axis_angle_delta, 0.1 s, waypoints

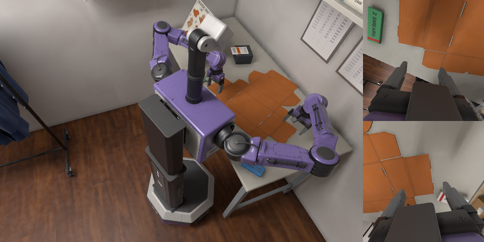R 521 -289 95, -1 8 -100, 7 -99 -8, 94. L 378 172 91, 1 -8 -100, 7 -99 8, 79. Base. Camera -363 -432 1086, 36 44 -82, 79 -62 1

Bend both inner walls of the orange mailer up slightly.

right position: 0.0 0.0 0.0
left position: 5.3 3.5 -0.9; rotation: -0.51 -0.18 -0.84 0.2; gripper: 7.2
base: 0.0 0.0 0.0
